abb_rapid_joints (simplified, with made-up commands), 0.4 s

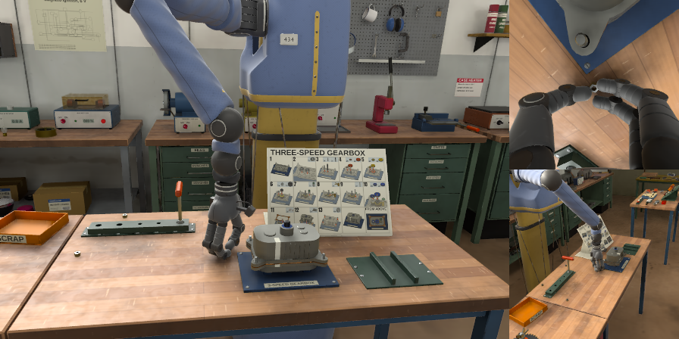R joints 97 32 -142 98 -42 -1 -172, 721 -284 6, 0 0 -100, 82 -57 0, 4, tips 0 -16 159, 15 13 161, -15 8 159. Torso joints 915. Base. Camera 1659 -272 552, -95 6 -31, 6 100 2
MoveAbsJ [96.8,32.2,-142.1,98.3,-41.5,-1.0,-172.0], v10, fine, tool0;
g_MoveTo 3.9;
Set_thumb [0.0,-15.6,158.5];
Set_index [15.2,13.3,160.5];
Set_middle [-15.2,8.4,159.3];
Set_torso [915.1];
Set_base [0.0,0.0,0.0];

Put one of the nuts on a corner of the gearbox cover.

MoveAbsJ [97.5,32.4,-141.9,98.9,-42.0,-0.8,-171.8], v30, fine, tool0;
g_MoveTo 0.0;
Set_thumb [0.0,-12.6,156.6];
Set_index [15.2,8.3,158.5];
Set_middle [-15.2,8.1,159.3];
